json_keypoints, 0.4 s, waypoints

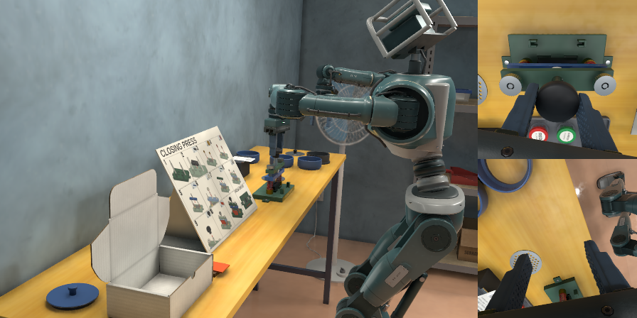R 377 -341 219, 2 14 -99, -99 17 0, 60. L 467 -2 159, 0 1 -100, 23 97 1, 42. Base. Camera 3 1763 544, 32 -92 -22, -94 -33 3
{"right": {"points": [374.7, -358.1, 337.4, 416.2, -347.9, 218.4, 337.7, -334.6, 218.8]}, "left": {"points": [467.3, -2.2, 278.6, 474.5, 28.7, 158.8, 460.2, -31.8, 158.4]}, "base": [0.0, 0.0, 0.000]}

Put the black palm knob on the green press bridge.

{"right": {"points": [374.6, -358.2, 336.9, 416.0, -348.0, 217.9, 337.5, -334.8, 218.3]}, "left": {"points": [466.8, -2.0, 277.6, 491.2, 13.3, 157.8, 443.4, -16.3, 157.5]}}
